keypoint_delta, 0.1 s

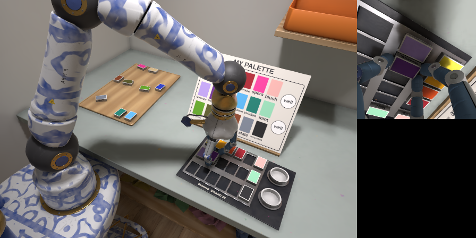R 128 514 474, 3 100 5, 54 -6 84, 32, tips 0 -45 147, 11 8 147, -11 7 147. Base. Camera 540, 2 64 77, 100 -4 0

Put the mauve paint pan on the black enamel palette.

R500501499508500515492501490t500502500i499498499m501498500 B500500500
